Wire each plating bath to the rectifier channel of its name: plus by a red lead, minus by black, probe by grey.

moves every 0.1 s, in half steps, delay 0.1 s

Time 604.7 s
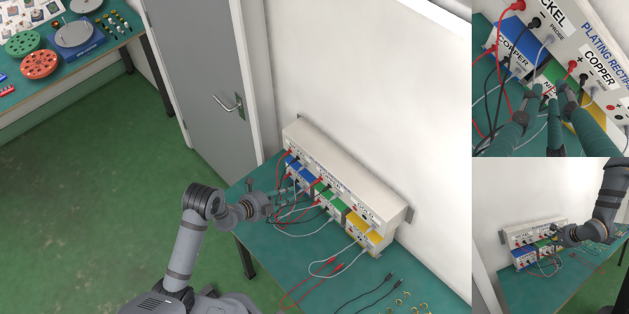C553 R493886490570548554538412529025e435793436

R523558414
R521574426
R519584440
R516582452
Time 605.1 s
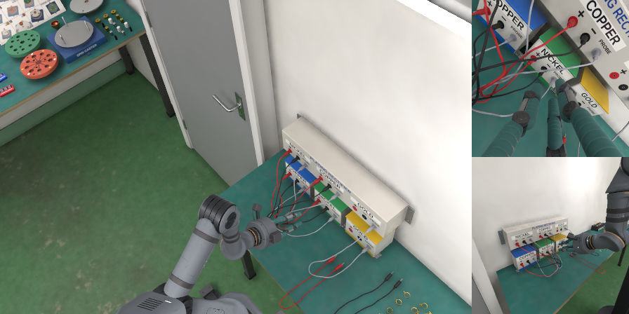C553 R497901473570548554538412529025e446807433

R514574460
R512556470
R510538478
R506520488
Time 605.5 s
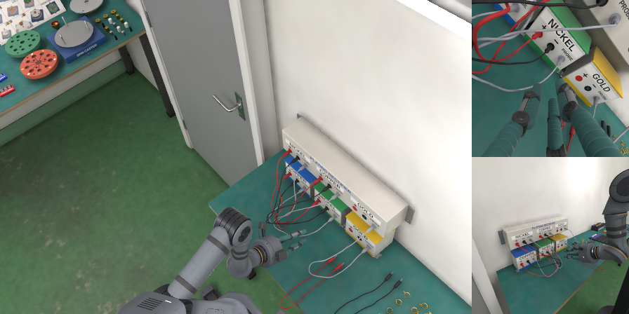C553 R500914466570547553538412529025e452820431

R502508494
hold
hold
R506512490
R516524476
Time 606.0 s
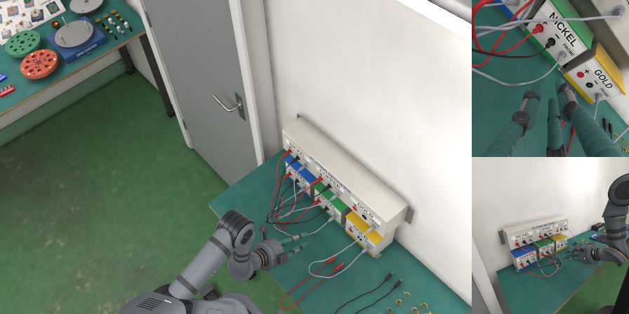C553 R500915465570548553538412529025e454822430

R526532460e554538478
R534534450500502500500e576542477
R542522446e588532461
R544506450e586518451
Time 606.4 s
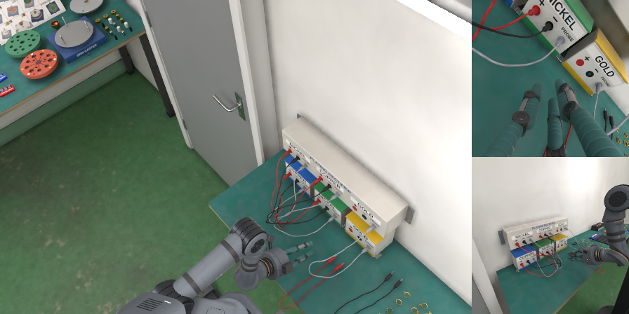C553 R507922456571548552538412529025e468829424

R544504458e578510445
R540510470e564514453
R530518486500500500500
R520522500e532524492
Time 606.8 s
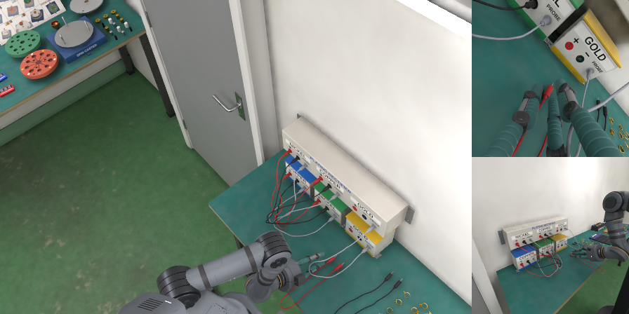C553 R516924448571548552539412528025e481833414

R510514502e526516500
hold
hold
hold
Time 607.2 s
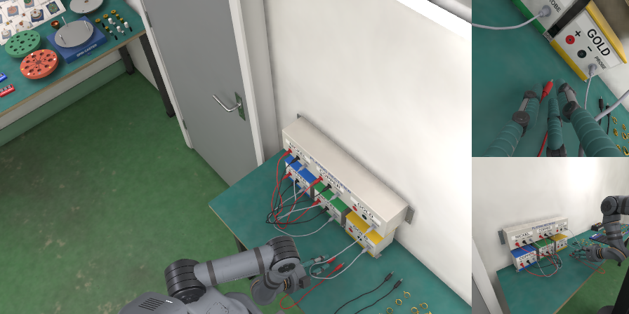C553 R518926448571548552539412529025e485835414

hold
hold
R510504504
R520508508
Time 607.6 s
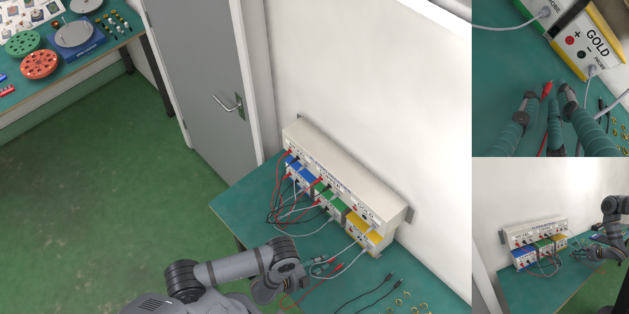C553 R518926448571548552539412529025e485835414

R524512510
R522514510
R512516506
R502518500500502500496
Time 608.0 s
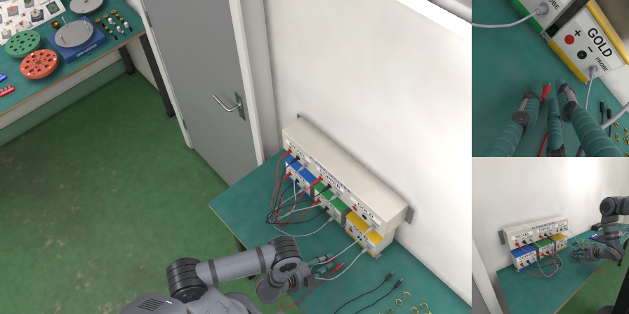C553 R523929451571548552538412528025e486837416

R500512500
R500506502500500500477
R502504502
R504502502
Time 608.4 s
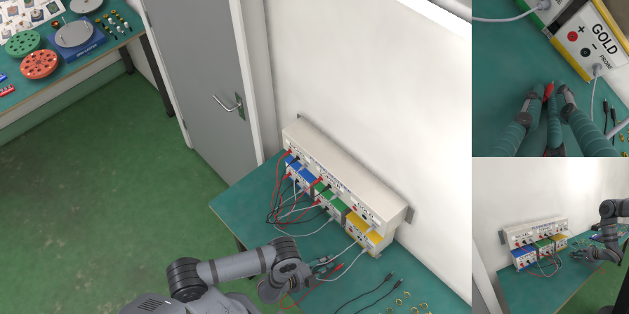C553 R523931451571548552538412528016e486839416

hold
hold
hold
hold
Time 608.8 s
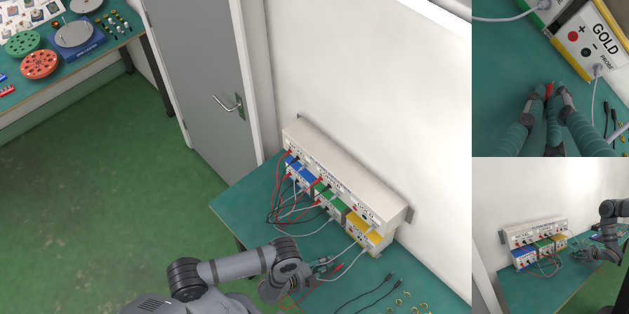C553 R523931451571548552538412528015e486839416

hold
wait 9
R498486500
R494472504
R488468518
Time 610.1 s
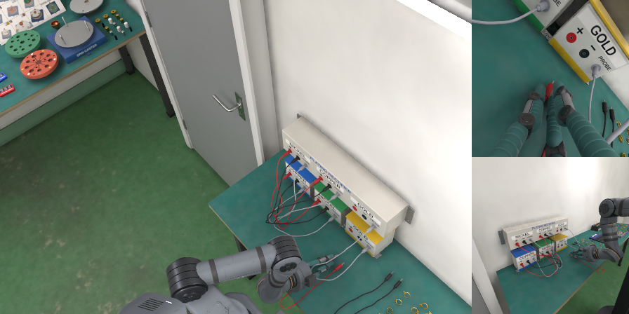C553 R523928451571548552539412528015e485836417

R488468534502498500500
R500472544
R516476546500498500500
R536478540
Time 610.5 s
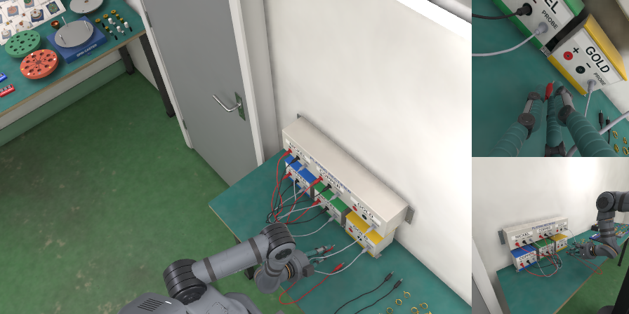C553 R523922460570548553538412528015e482829425

R550480534500498500500
R548490530
R538500524500498500500
R528504518
